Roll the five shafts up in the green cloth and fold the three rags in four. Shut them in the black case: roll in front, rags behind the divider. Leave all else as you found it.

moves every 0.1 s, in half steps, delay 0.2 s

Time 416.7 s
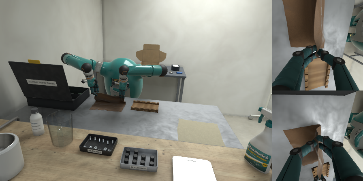C520 R421631571519594529516468593000t500493647i512505648m488505647e360571608 L475631562495594533516468593000t500506647i512496648m488496648e546580572

R495520474512500499500 L495522474510500497500
R493520475512500499500 L496520475510500497500
R493520475512500499500 L494520477512500499500
R493522478512500499500 L494520479512500499500
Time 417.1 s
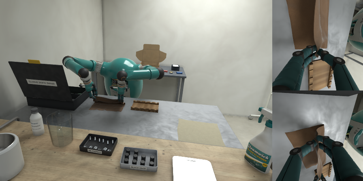C520 R420635565521590538516459590000t500493647i512505648m488505647e364576603 L473636557497591542516459590000t500506647i512496648m488496648e540585570

R496520478509500498500 L494520479510500497500
R497520480509500498500 L495520481509500498500e472510494
R496520482509500498500 L498522484507500499500
R498522484507500499500 L498520484507500499500
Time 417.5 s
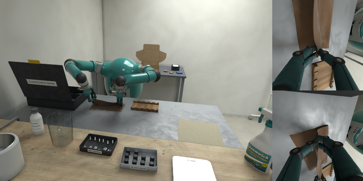C520 R419639560522587545515452586000t500493647i512505648m488505647e369581598 L472640553498587550515451586000t500506647i512496648m488496648e534588568

R498520484507500499500 L497520487507500499500
R497518487507500499500 L499520488506500498500
R498514491504500499500 L500516490504500499500
R501508494502500499500 L499508493502500499500
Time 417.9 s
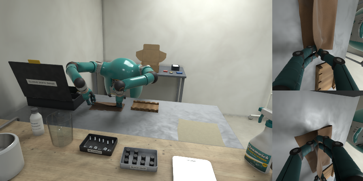C520 R418644557523584550515447583000t500493647i512505648m488505647e373585595 L472644550499584554515447583000t500506647i512496648m488496648e529592567

hold
hold
L500500500
hold
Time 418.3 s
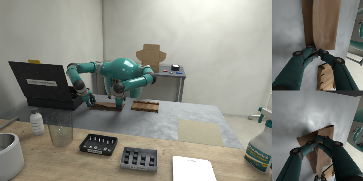C520 R418645556523583550514446583000t500493647i512505648m488505647e374586594 L472645549499584555514446583000t500506647i512496648m488496648e528593567

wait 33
R498500494 L499502498
R497500490 L500502497
R497502487 L500502497
R499502488 L500500497
R498502494 L499500498
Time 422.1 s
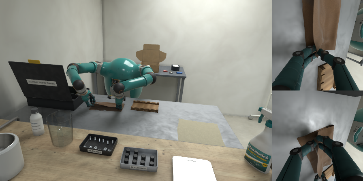C520 R418645555523583550514446583000t500493647i512505648m488505647e376587593 L472646548499584555514446583000t500506647i512496648m488496648e527593567

hold
hold
hold
hold
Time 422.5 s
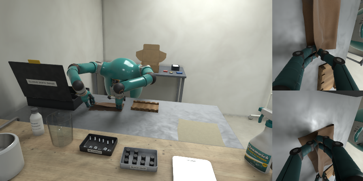C520 R417645554523583550514446583000t500493647i512505648m488505647e377588593 L471646548499584555514446583000t500506647i512496648m488496648e527593567

Rt500510496i500492496 Lt500491496i500508496
R499498498t500503497i500498497m500500498 Lt500498497i500501497m500501497
Rt500492498i500509498m500509499 L500500497t500508499i500490499m500490499
Rt500486499i500515499m500515500 Lt500515499i500484499m500484499
Rt500485500i500516500m500514501 Lt500516500i500483499m500483500
Rt500491500i500510500 Lt500510500i500490500m500490500
Lt500503500
